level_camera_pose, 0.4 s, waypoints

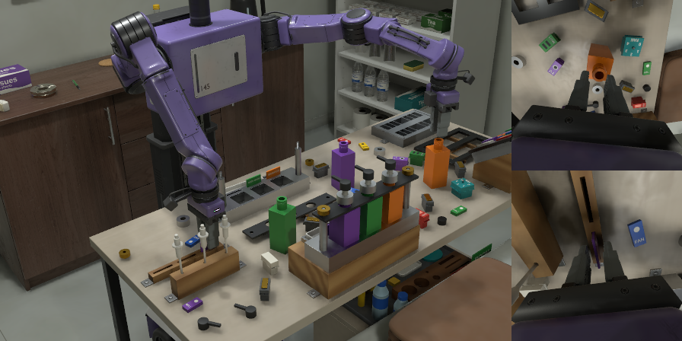R -154 882 1299, 0 100 0, -61 0 79, 24. L 472 755 1608, 0 100 0, 26 0 -96, 26. Base. Camera 926, -2 47 88, 100 5 0
R461721575500600500439500579024 L618689652500600500526500404026 B500500500

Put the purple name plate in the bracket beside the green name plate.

R461720575500600500439500579000
